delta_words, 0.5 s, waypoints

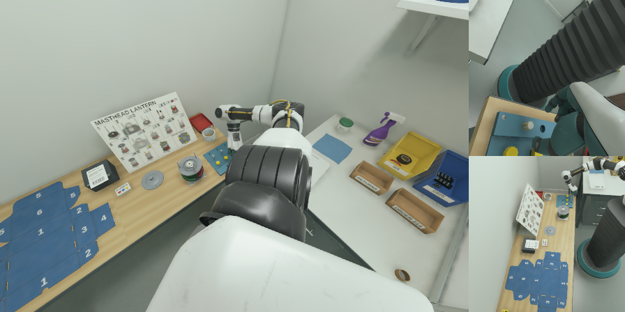R 4 674 498, -17 98 -5, 28 0 -96, 28, tips 15 17 125, 15 77 125, 6 43 74, -10 40 66, -21 39 60. Base. Head -69 54. Camera 1553, 0 81 59, 100 0 0

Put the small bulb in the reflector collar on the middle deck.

R down 44 close 14t500509500i500491500m500500500r500500500l501500500 B500500500 E500500
